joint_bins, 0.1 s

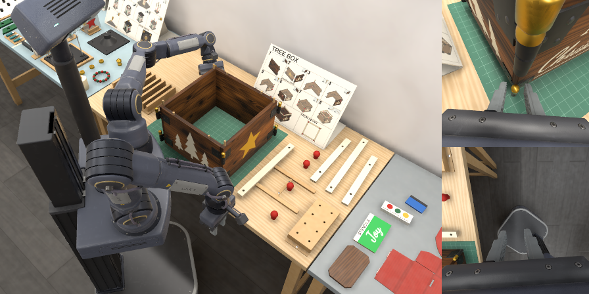R joints -9 1 -16 129 -26 50 58, 302 -273 234, 0 0 -100, -75 -67 0, 30. L joints 73 77 77 48 -52 95 -112, 448 508 76, 5 -65 -76, -100 -8 0, 30. Torso joints 588. Base. Camera 182 -854 1313, 14 63 -77, 98 -20 1

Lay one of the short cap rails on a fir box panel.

128 128 128 128 128 128 128 69 130 123 128 128 130 131 127 69 128 128 128 128
